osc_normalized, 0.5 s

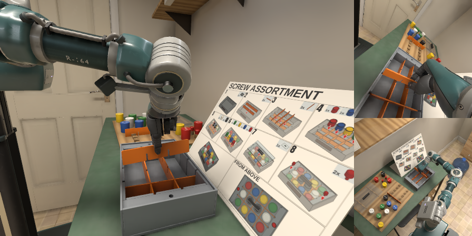R 410 -506 985, 6 6 -100, 21 98 7, 0, tips 15 40 124, 16 53 126, 6 45 62, -10 43 55, -22 42 51. Base. Camera 284 -881 1162, 42 88 -25, 91 -42 3

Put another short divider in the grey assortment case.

[0.009, 0.006, -0.037, 0.068, -0.001, -0.063, 1.00, 0.000, 0.000, 0.000, 0.000, 0.000, 0.000, 0.000, 0.000, 0.000, 0.000, 0.000, 0.000, 0.000, 0.000, 0.000, 0.000, 0.000, 0.000]
